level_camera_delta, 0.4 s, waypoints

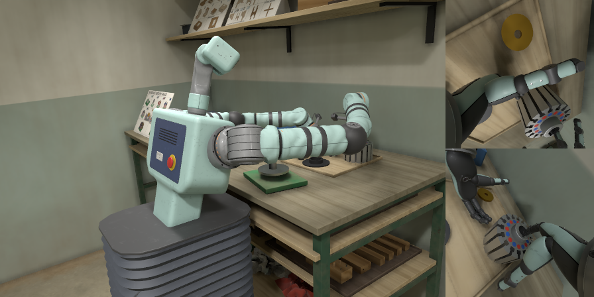R 501 384 1302, 0 100 0, 58 0 81, 81, tips 10 -13 102, 17 81 104, 4 128 86. L 455 413 1393, 80 10 -59, 8 -100 -5, 57, tips 96 7 50, 18 -62 105, 5 -63 105. Base. Camera 1286, -2 27 96, 100 8 0

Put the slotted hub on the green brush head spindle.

R506502497500502500500t500500500i497490503m500500500 L503507500500500498505t500500500m502491500 B500500500
